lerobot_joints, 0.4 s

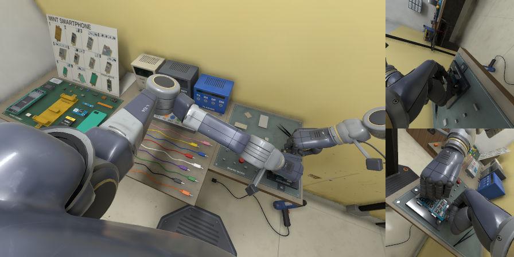R joints 57 85 -100 81 124 -72 -84, 454 -222 49, 0 0 -100, -16 99 0, 0, tips 21 44 81, 18 48 125, 6 44 75, -10 40 66, -23 38 59. L joints 1 73 -102 93 37 -39 10, 393 -197 23, 46 -12 -88, 11 99 -8, 0, tips 17 -39 106, 19 -51 107, 6 -44 68, -10 -41 61, -21 -40 55. Torso joints 519. Base. Camera 100 25 566, 52 21 -83, 37 -93 0
{"right_j1.pos": 57.3, "right_j2.pos": 84.6, "right_j3.pos": -100.1, "right_j4.pos": 81.1, "right_j5.pos": 123.8, "right_j6.pos": -72.2, "right_j7.pos": -84.3, "right_grip.pos": 0, "right_thumb_x.pos": 21.1, "right_thumb_y.pos": 43.6, "right_thumb_z.pos": 80.6, "right_index_x.pos": 17.5, "right_index_y.pos": 47.8, "right_index_z.pos": 124.6, "right_middle_x.pos": 5.9, "right_middle_y.pos": 43.5, "right_middle_z.pos": 74.6, "right_ring_x.pos": -10.0, "right_ring_y.pos": 40.0, "right_ring_z.pos": 66.3, "right_little_x.pos": -22.5, "right_little_y.pos": 38.4, "right_little_z.pos": 59.4, "left_j1.pos": 0.7, "left_j2.pos": 73.2, "left_j3.pos": -102.1, "left_j4.pos": 92.6, "left_j5.pos": 36.9, "left_j6.pos": -39.4, "left_j7.pos": 10.3, "left_grip.pos": 0, "left_thumb_x.pos": 17.4, "left_thumb_y.pos": -39.3, "left_thumb_z.pos": 105.7, "left_index_x.pos": 19.4, "left_index_y.pos": -51.0, "left_index_z.pos": 107.4, "left_middle_x.pos": 6.3, "left_middle_y.pos": -43.7, "left_middle_z.pos": 68.4, "left_ring_x.pos": -10.3, "left_ring_y.pos": -40.7, "left_ring_z.pos": 60.7, "left_little_x.pos": -21.4, "left_little_y.pos": -40.3, "left_little_z.pos": 55.2, "t1.pos": 518.9, "forward.pos": 0.0, "left.pos": 0.0, "turn_left.pos": 0.0}

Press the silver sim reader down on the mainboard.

{"right_j1.pos": 58.3, "right_j2.pos": 83.3, "right_j3.pos": -100.8, "right_j4.pos": 81.5, "right_j5.pos": 122.8, "right_j6.pos": -71.7, "right_j7.pos": -85.2, "right_grip.pos": 0, "right_thumb_x.pos": 21.1, "right_thumb_y.pos": 43.7, "right_thumb_z.pos": 80.6, "right_index_x.pos": 17.5, "right_index_y.pos": 47.9, "right_index_z.pos": 124.8, "right_middle_x.pos": 6.0, "right_middle_y.pos": 44.0, "right_middle_z.pos": 74.7, "right_ring_x.pos": -9.9, "right_ring_y.pos": 39.8, "right_ring_z.pos": 66.5, "right_little_x.pos": -22.5, "right_little_y.pos": 38.4, "right_little_z.pos": 59.3, "left_j1.pos": 0.7, "left_j2.pos": 73.1, "left_j3.pos": -102.2, "left_j4.pos": 92.6, "left_j5.pos": 36.9, "left_j6.pos": -39.4, "left_j7.pos": 10.3, "left_grip.pos": 0, "left_thumb_x.pos": 17.5, "left_thumb_y.pos": -40.9, "left_thumb_z.pos": 104.9, "left_index_x.pos": 20.0, "left_index_y.pos": -48.9, "left_index_z.pos": 106.2, "left_middle_x.pos": 6.2, "left_middle_y.pos": -43.8, "left_middle_z.pos": 68.8, "left_ring_x.pos": -10.5, "left_ring_y.pos": -40.9, "left_ring_z.pos": 60.5, "left_little_x.pos": -20.8, "left_little_y.pos": -39.5, "left_little_z.pos": 55.8, "t1.pos": 518.9, "forward.pos": -0.1, "left.pos": 0.0, "turn_left.pos": 0.0}
